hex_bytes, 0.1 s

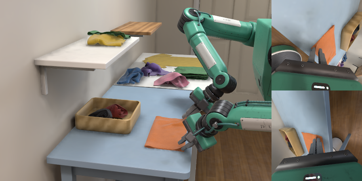R 210 506 1229, -66 74 13, 72 67 -17, 2. L 167 507 985, -40 73 55, -44 -68 59, 12. Base. Camera 1328, 0 31 95, 100 -1 0

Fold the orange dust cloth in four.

800800800800800800EAA800800800800800800D8D800800800
